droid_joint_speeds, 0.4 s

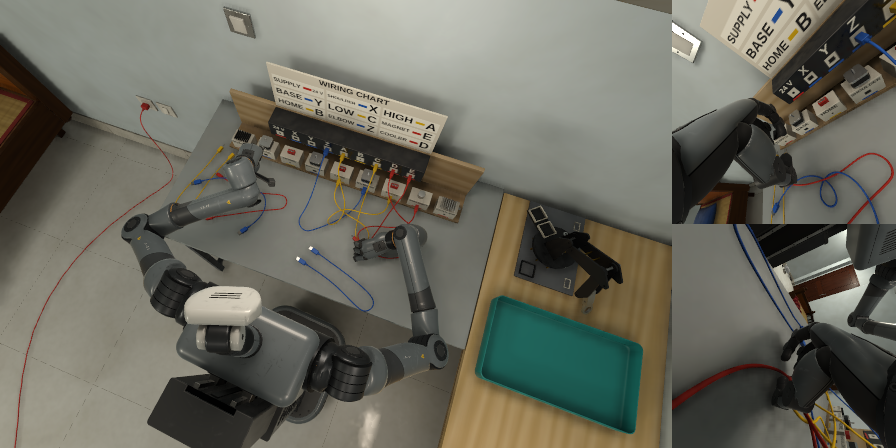R joints 25 46 -32 97 105 -83 -121, 475 -119 804, 20 50 -84, -81 56 14, 13, tips 17 26 107, 26 67 109, 6 44 75, -13 40 67. L joints 22 61 -23 131 27 -99 58, 530 296 1007, 1 21 -98, -96 -27 -7, 16, tips 17 -24 108, 26 -69 109, 6 -44 74, -13 -40 66. Torso joints 646. Base. Camera 95 -193 2108, 31 14 -94, 41 -91 0

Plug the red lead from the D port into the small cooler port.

[0.13, -0.16, -0.08, -0.12, -0.08, 0.03, 0.06, 0.86, 0.000, 0.000, 0.000, 0.000, 0.000, 0.000, 0.000, 0.000, 0.000, 0.000, 0.000, 0.000, 0.00, 0.00, 0.00, 0.00, 0.00, 0.00, 0.00, 0.84, 0.000, 0.000, 0.000, 0.000, 0.000, 0.000, 0.000, 0.000, 0.000, 0.000, 0.000, 0.000, 0.000, 0.000, 0.000, 0.000]
